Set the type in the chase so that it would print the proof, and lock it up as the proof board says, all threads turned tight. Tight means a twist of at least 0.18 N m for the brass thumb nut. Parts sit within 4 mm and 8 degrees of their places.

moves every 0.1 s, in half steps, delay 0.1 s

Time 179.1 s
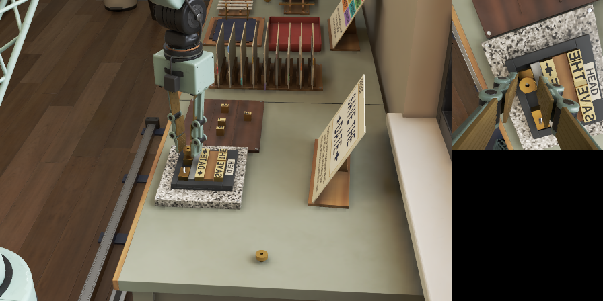C531 R476711616500600500592500462034e433530562

R500500500500420500500
R500500500500420500500
R500500500500418498500
R500500500500418500500
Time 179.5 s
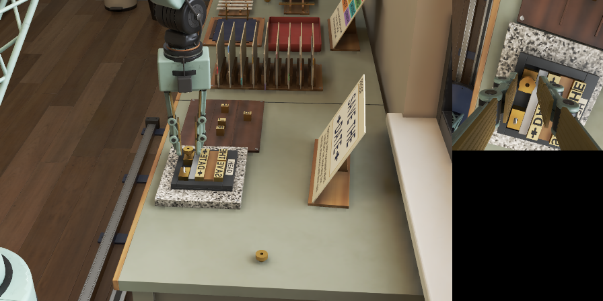C531 R476711616500600500597500522034e433530563

R500500500500420500500
R502500500500420500500
R498500500500418500500
R500500500500420500500
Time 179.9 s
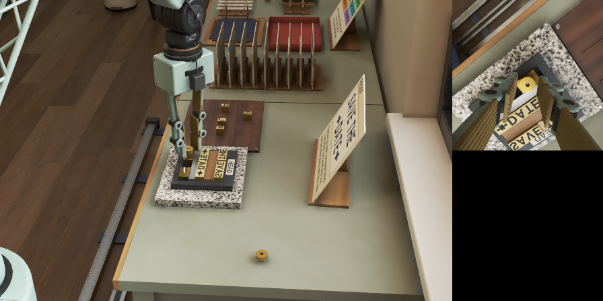C531 R476711616500600500566500575034e433530563

R500500500500420500500
R500500500500420500500
R500500500500418500500
R500500500500418500500
